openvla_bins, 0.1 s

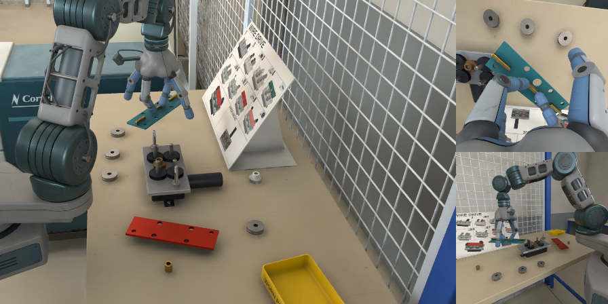R -187 -127 1344, -6 84 54, 46 -46 76, 23, tips 0 -20 157, 97 0 156, 0 21 157, -98 0 156. Base. Camera 773, 6 -84 -54

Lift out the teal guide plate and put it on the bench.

125 135 144 128 137 133 12 128 128 128 128 128 128 128 128 128 128 128 128 128 128 128
